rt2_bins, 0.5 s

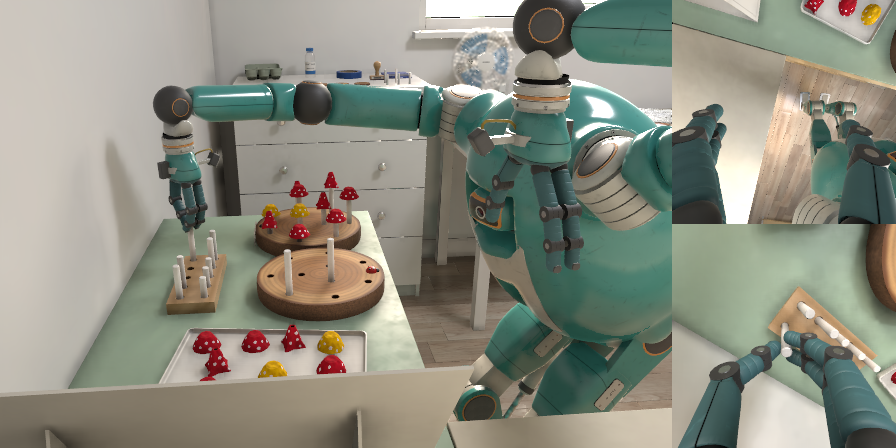R 681 -249 107, -1 0 -100, -49 87 1, 2, tips 0 -11 146, 12 8 147, -12 9 147. L 296 325 263, 0 0 -100, 0 -100 0, 126, tips 0 75 145, 12 -74 147, -12 -74 147. Base. Camera 677 874 528, -24 -90 -37, -96 27 -1

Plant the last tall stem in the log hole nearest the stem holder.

0 128 128 138 128 128 128 255 128 130 127 128 128 127 128 126 127 128 128 128 128 128 128 0 128 128 128 128 128 128 128 128 128 128 128 128
